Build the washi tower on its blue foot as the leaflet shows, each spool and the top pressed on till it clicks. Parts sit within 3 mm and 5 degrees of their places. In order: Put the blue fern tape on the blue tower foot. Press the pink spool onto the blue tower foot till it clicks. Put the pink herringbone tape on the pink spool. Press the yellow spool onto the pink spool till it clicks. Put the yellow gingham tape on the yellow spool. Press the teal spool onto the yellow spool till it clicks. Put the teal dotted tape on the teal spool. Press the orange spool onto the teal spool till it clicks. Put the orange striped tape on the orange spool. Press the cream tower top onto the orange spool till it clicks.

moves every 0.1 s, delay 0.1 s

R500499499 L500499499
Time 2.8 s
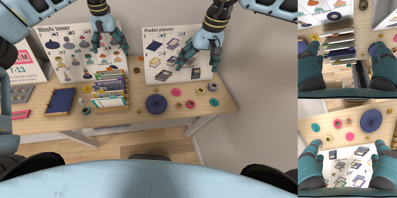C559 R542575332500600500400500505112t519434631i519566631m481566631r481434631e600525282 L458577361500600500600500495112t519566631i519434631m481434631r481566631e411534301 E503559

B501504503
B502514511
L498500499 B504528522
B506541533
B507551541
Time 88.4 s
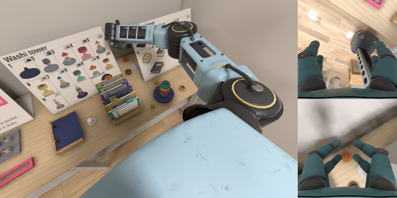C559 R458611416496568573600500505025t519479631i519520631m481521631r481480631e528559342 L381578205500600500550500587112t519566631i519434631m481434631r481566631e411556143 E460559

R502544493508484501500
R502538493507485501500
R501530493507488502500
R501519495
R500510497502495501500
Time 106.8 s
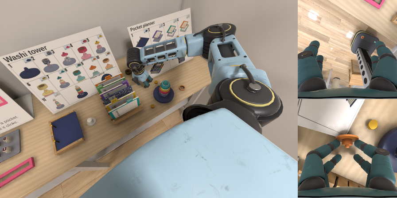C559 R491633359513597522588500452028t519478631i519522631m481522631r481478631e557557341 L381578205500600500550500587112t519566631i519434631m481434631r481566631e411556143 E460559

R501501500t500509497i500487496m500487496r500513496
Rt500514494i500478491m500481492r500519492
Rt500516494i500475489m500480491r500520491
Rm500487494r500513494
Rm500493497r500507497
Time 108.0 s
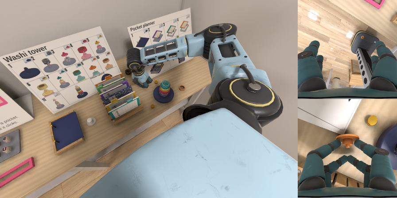C559 R490632356510598518587500451027t519479631i519522631m481506626r481494626e558557341 L381578205500600500550500587112t519566631i519434631m481434631r481566631e411556143 E460559

R499496491481506512500
R500496492480506512500t500511497i500483493m500489496r500511496
R501496493480506513500i500491497m500488495r500512495
R500497494483505511500t500496505i500509507m500506505r500494505
R500498497489504508500t500496502i500505504m500503502r500497502
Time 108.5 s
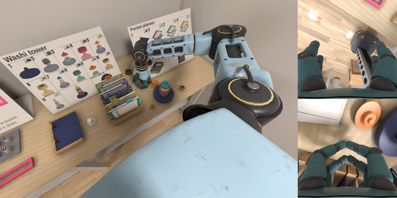C559 R489631352495600492584500445000t519492628i519504626m481506627r481494627e564557339 L381578205500600500550500587112t519566631i519434631m481434631r481566631e411556143 E460559

R500499498t500495503i500508505m500507504r500493504
Rt500498501m500504502r500496502
hold
hold
R501497500502507499500t500492500i500509500m500509500r500491500
R502494500505514498500i500509500
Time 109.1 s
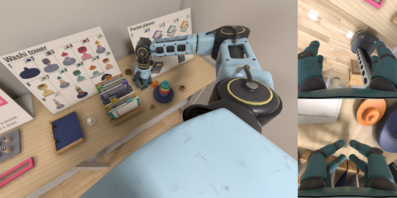C559 R489631352491599487582500443009t519487631i519512631m481512631r481488631e566558339 L381578205500600500550500587112t519566631i519434631m481434631r481566631e411556143 E460559

R503492500507520497500m500508500r500492500
R504491500507522496500
R505491501507523496500
R506492502507523496500
R507493503508523496500
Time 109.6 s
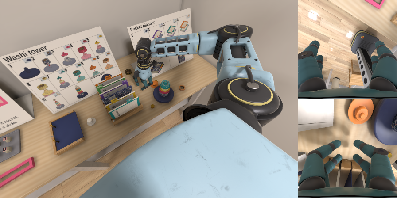C559 R490628353494600498565503424025t519479631i519521631m481521631r481479631e567556338 L381578205500600500550500587112t519566631i519434631m481434631r481566631e411556143 E460559

R508495503508523496500
R508497503508523496500
R508499504508523496500
R508500504507523496500
R509501504507523496500
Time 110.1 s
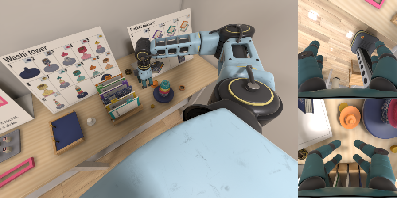C559 R493626354500600510539509408025t519479631i519521631m481521631r481479631e567556338 L381578205500600500550500587112t519566631i519434631m481434631r481566631e411556143 E460559

R510502505508523496500
R511502505508523496500
R511503506508523496500
R512503506508523496500
R512504506508523496500
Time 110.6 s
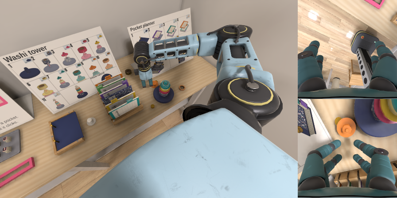C559 R497627357510598518509517402025t519479631i519521631m481521631r481479631e566557338 L381578205500600500550500587112t519566631i519434631m481434631r481566631e411556143 E460559

R512504506507522496500e495500502
R509503504505517497500e495500502
Re496498502
hold
R502499500501501500500
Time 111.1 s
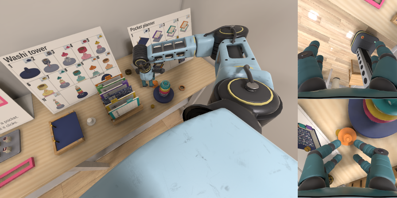C559 R501628359518596522487524404025t519479631i519521631m481521631r481479631e564557339 L381577205500600500550500587112t519566631i519434631m481434631r481566631e411556143 E460559

hold
hold
R502503499503498501500i500498500r500501500
R503507499506497502500t500504499i500493498m500494499r500506499
R504512500t499500500i500499500m500500501r500501500
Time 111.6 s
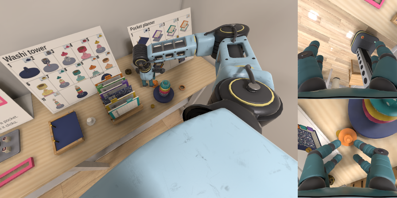C559 R501628359518595524487526404024t519479631i519520631m481521631r481479631e565557339 L381577205500600500550500587112t519566631i519434631m481434631r481566631e411556143 E460559

R504514501504498501500t500504499i500495498m500495498r500505498
R503514502t500499501i500502501m500501501r500499501
R502512503
R502508502i500503501r500498501
Rm500501500
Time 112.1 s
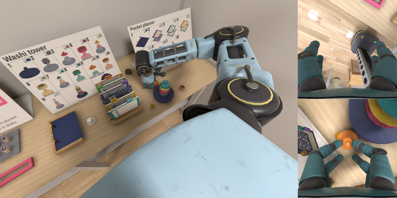C559 R502633360517595528489530405021t519481631i519518631m481519631r481481631e565558338 L381577205500600500550500587112t519566631i519434631m481434631r481566631e410556143 E460559

hold
Rt500506500i500495500m500495500r500505500
hold
R501501500t500501500i500495500r500505500
Rt500503499i500498499m500499500r500501500
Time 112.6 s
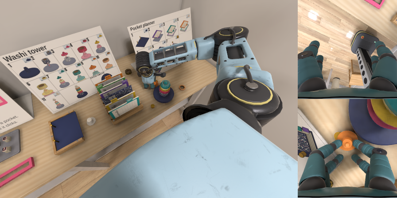C559 R502634360516594528489530405019t519483632i519518632m481515631r481485631e566558339 L381577205500600500550500587112t519566631i519434631m481434631r481566631e410556144 E460559

Rt500509497i500489496m500492497r500509497
Rt500515494i500481491m500483492r500517492
Rt500519492i500474488m500478489r500522489
Rm500484491r500516491
hold
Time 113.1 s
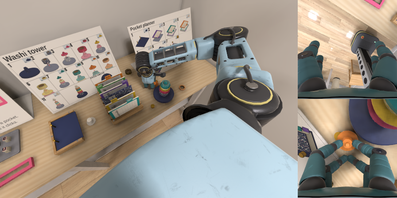C559 R502634360517594528489530405016t519484631i519517631m481506627r481495628e565558339 L381577205500600500550500587112t519566631i519434631m481434631r481566631e410556143 E460559

Rm500487493
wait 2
R501492500
R501482500
R500466501496499503500
R500453501492498505500
R501443502489497506500
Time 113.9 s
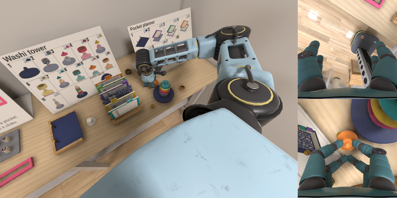C559 R502628360515595527489529405016t519484631i519517631m481506627r481495627e568556338 L381577205500600500550500587112t519566631i519434631m481434631r481566631e411556143 E460559

R502438501487496506500
R506437496486495507500
R511441488486495507500
R521455474486495507500
R530472463487496507500
